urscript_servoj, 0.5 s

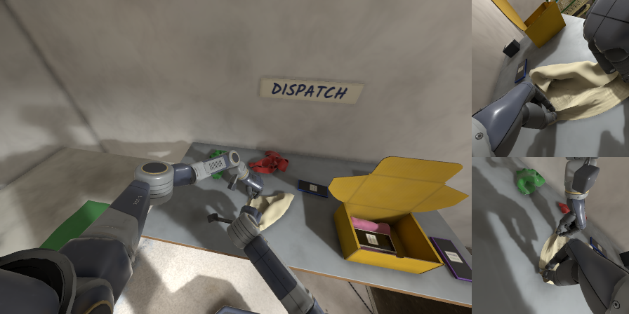R joints -25 15 -25 92 -24 -84 54, 431 35 34, -1 0 -100, 100 -10 -1, 0, tips 14 38 125, 16 52 126, 7 45 63, -10 43 56, -22 42 51. L joints 9 70 -101 34 127 -54 -80, 585 15 16, 0 0 -100, -4 100 0, 0, tips 14 -40 125, 16 -54 126, 6 -44 65, -10 -40 58, -21 -40 53. Torso joints 617. Base. Head 10 42. Camera 115 15 685, 73 13 -67, 17 -98 0
servoj([-0.4407, 0.2672, -0.4322, 1.6007, -0.4105, -1.4675, 0.9415]) # right
rq_move(255) # right
set_thumb([0.014, 0.038, 0.125]) # right
set_index([0.016, 0.052, 0.126]) # right
set_middle([0.007, 0.045, 0.063]) # right
set_ring([-0.010, 0.043, 0.056]) # right
set_little([-0.022, 0.042, 0.051]) # right
servoj([0.1558, 1.2208, -1.7596, 0.5910, 2.2176, -0.9506, -1.4043]) # left
rq_move(255) # left
set_thumb([0.014, -0.040, 0.125]) # left
set_index([0.016, -0.054, 0.126]) # left
set_middle([0.006, -0.044, 0.065]) # left
set_ring([-0.010, -0.040, 0.058]) # left
set_little([-0.021, -0.040, 0.053]) # left
set_torso([0.617])
set_base([0.000, 0.000, 0.0000])
set_head([0.1747, 0.7346])

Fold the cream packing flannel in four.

servoj([-0.4451, 0.2797, -0.4327, 1.6555, -0.4019, -1.5278, 0.9125]) # right
set_thumb([0.016, 0.054, 0.120]) # right
set_index([0.018, 0.039, 0.121]) # right
set_ring([-0.011, 0.043, 0.056]) # right
set_little([-0.021, 0.041, 0.052]) # right
servoj([0.1834, 1.2707, -1.7966, 0.6481, 2.2394, -0.9439, -1.3526]) # left
set_thumb([0.016, -0.052, 0.120]) # left
set_index([0.018, -0.043, 0.122]) # left
set_middle([0.006, -0.045, 0.063]) # left
set_ring([-0.011, -0.042, 0.056]) # left
set_little([-0.021, -0.041, 0.052]) # left
set_torso([0.616])
